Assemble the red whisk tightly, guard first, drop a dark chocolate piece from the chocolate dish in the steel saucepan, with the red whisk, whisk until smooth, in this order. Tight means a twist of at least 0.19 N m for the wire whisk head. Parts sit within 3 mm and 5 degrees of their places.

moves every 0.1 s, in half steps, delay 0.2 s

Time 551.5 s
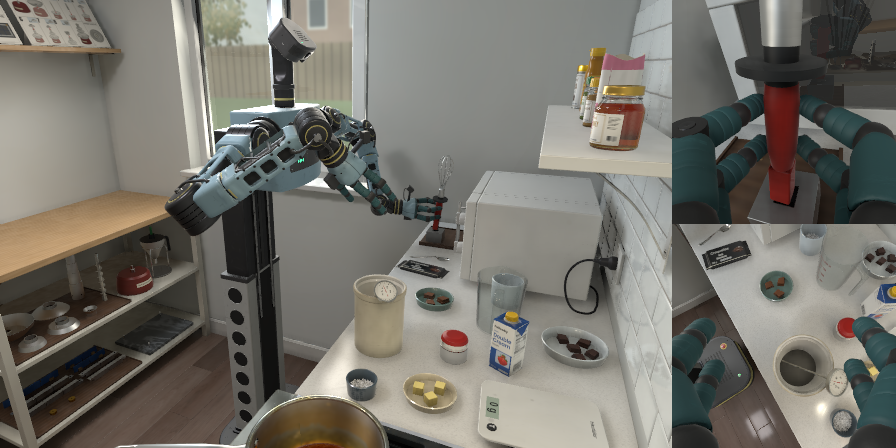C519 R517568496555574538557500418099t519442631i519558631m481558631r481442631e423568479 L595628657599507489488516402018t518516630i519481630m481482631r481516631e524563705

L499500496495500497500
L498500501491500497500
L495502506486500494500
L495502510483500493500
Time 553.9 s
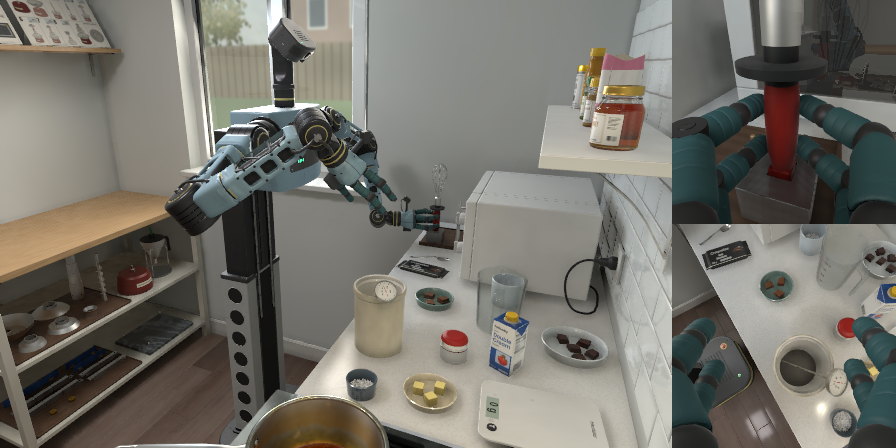C519 R517568496555574538557500418099t519442631i519558631m481558631r481442631e423568479 L594637659599499488488502401018t518516630i519481630m481482631r481516631e525571701

Lt500492497i500513495m500513495r500489495
Lt500501500i500499500m500499500r500501500
Lt500503500i500497500m500497500r500503500
Lt500505500i500495500m500495500r500505500
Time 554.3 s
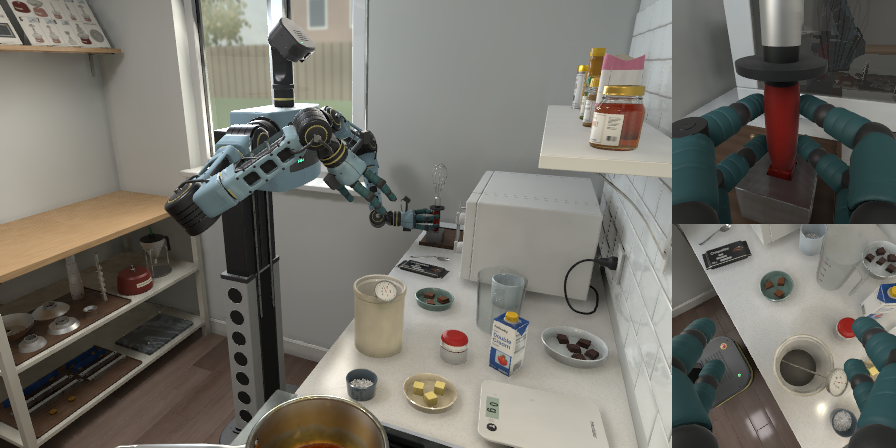C519 R517568496555574538557500418099t519442631i519558631m481558631r481442631e423568479 L594637659599500488488502401022t518517630i519479631m481480631r481517631e525571701

L498500501t500518500i500483500m500484500r500519500
Lt500525501i500475500m500476500r500526500
Lt500520501i500482500m500481500r500521500
hold
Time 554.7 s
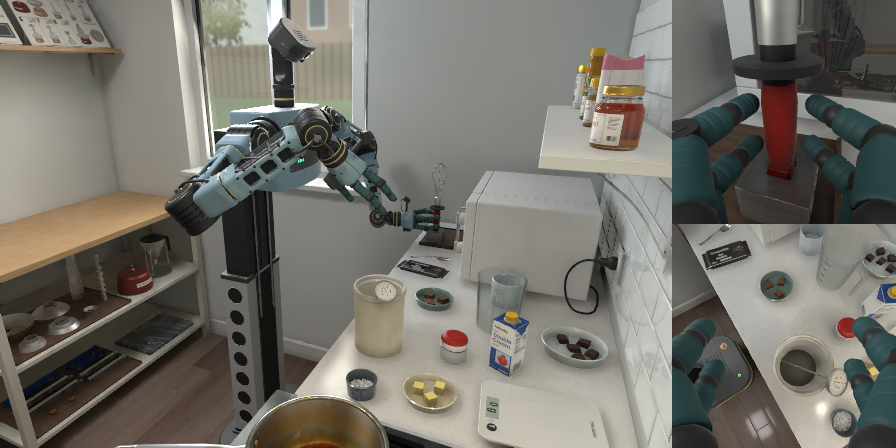C519 R517568496555574538557500418099t519442631i519558631m481558631r481442631e423568479 L594638659599500488488502401059t518537631i519462631m481464632r481535631e525571701

Li500498500
L494500502e505500496
L478498503e503496501
L458496505
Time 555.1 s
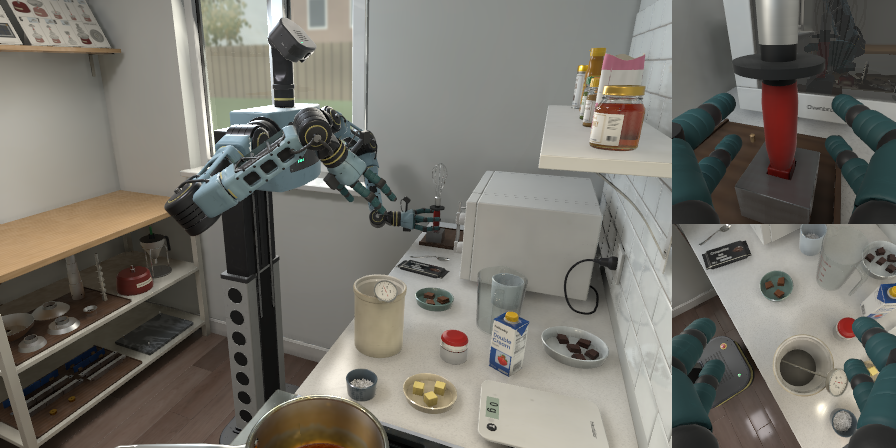C519 R517568496555574538557500418099t519442631i519558631m481558631r481442631e423568479 L594638659599500488488502401070t518543631i519457631m481457631r481543631e525571701

L428492510
L404484514
L392476515
L393468513
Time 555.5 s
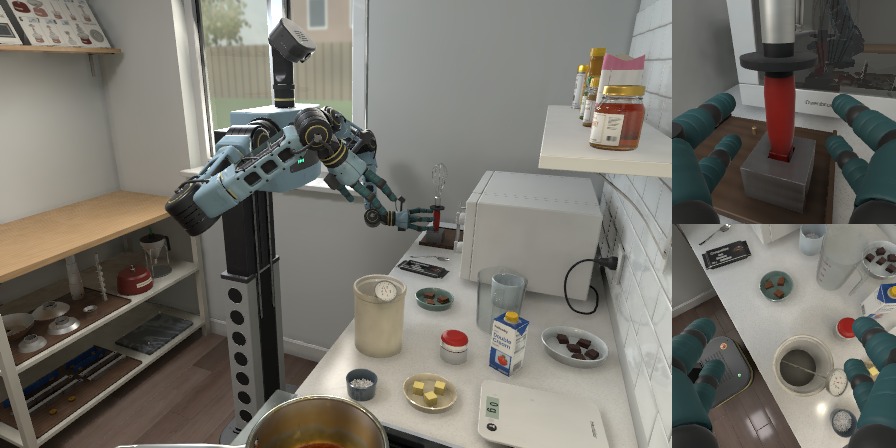C519 R517568496555574538557500418099t519442631i519558631m481558631r481442631e423568479 L585637660599500488488502401070t518543631i519457631m481457631r481543631e524570703

L409470512
L432474509
L456484506
hold
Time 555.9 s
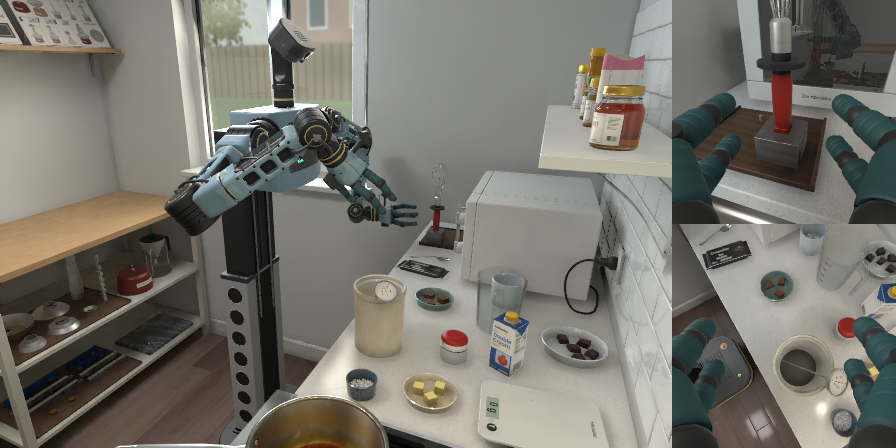C519 R517568496555574538557500418099t519442631i519558631m481558631r481442631e423568479 L570633662599500488488502401070t518543631i519457631m481457631r481543631e521566706

hold
hold
hold
L498498501
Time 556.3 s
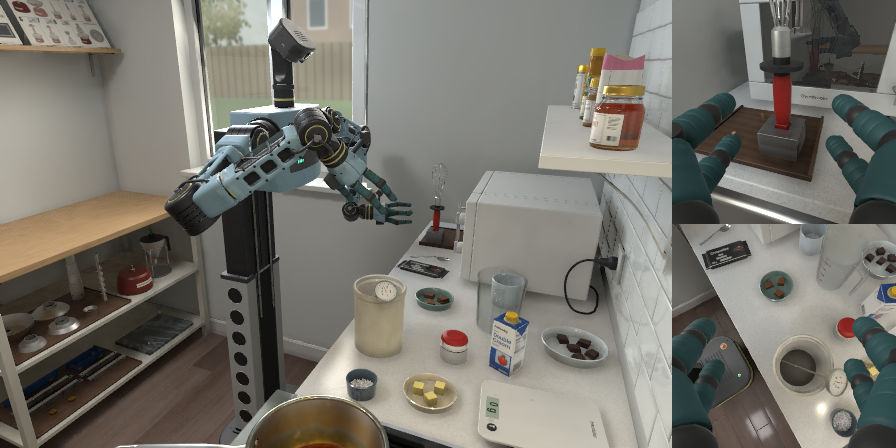C519 R517568496555574538557500418099t519442631i519558631m481558631r481442631e423568479 L568632662599500488488502401070t518543631i519457631m481457631r481543631e520566706

hold
hold
hold
hold
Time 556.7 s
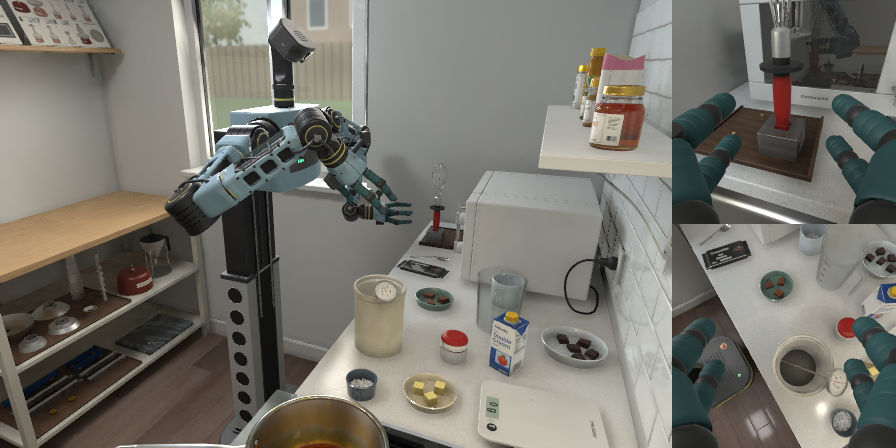C519 R517568496555574538557500418099t519442631i519558631m481558631r481442631e423568479 L568631662599500488488502401070t518543631i519457631m481457631r481543631e520566706

hold
hold
hold
hold
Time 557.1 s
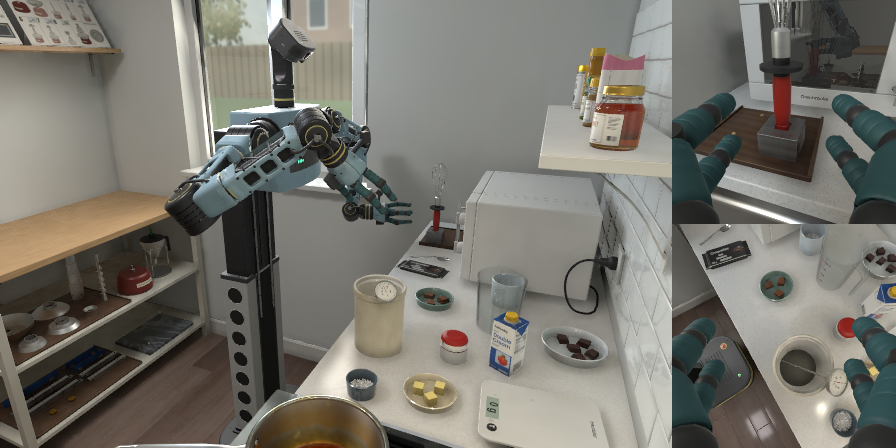C519 R517568496555574538557500418099t519442631i519558631m481558631r481442631e423568479 L568631662599500488488502401070t518543631i519457631m481457631r481543631e520566706

hold
hold
hold
hold
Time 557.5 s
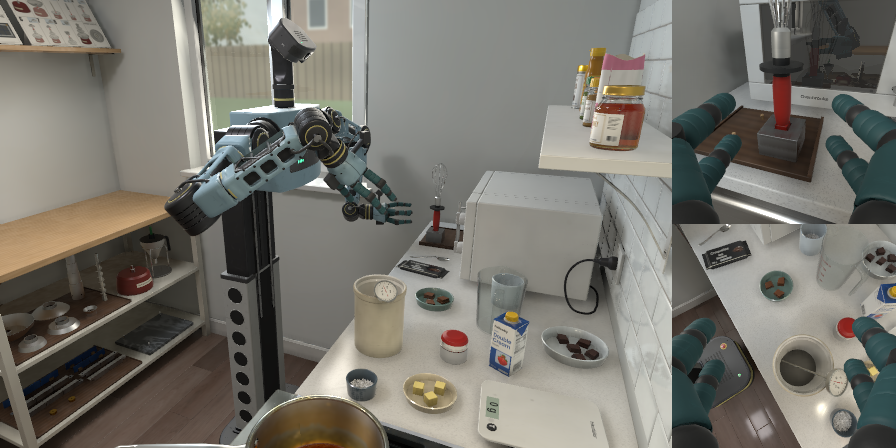C519 R517568496555574538557500418099t519442631i519558631m481558631r481442631e423568479 L568631662599500488488502401070t518543631i519457631m481457631r481543631e520566706

done
